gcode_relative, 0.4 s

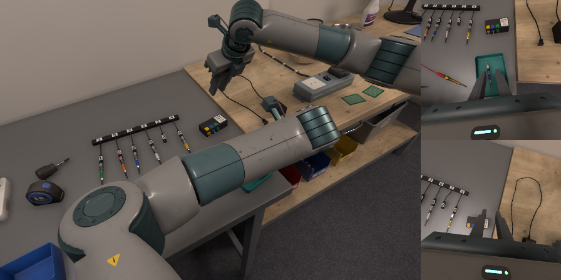R 806 -236 126, 45 -4 -89, -8 -100 0, 27. L 580 -140 47, 55 -1 -83, -2 -100 0, 27. Camera 312 175 548, 56 -42 -71, -64 -77 -5

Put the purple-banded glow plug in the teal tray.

T2 G91 G1 X-23.1 Y0.8 Z59.4 A-0.2 B-0.1 C-0.1 S27.1
